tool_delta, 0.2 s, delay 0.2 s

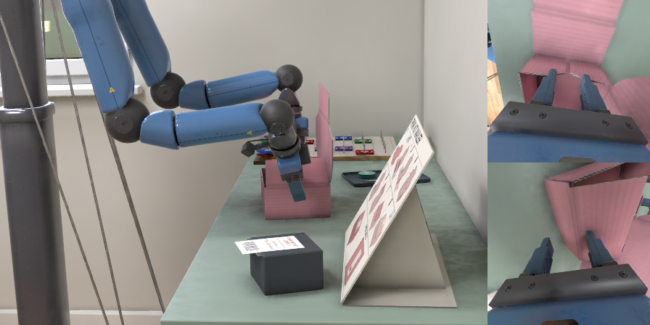R 110 428 1808, 22 81 55, -2 -56 83, 58. L 109 431 2068, 0 100 -7, 100 0 -1, 42. Base. Camera 517, -1 20 98, 100 4 0

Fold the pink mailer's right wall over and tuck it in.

R505529519518492495492 L501500504501500500500 B500500500
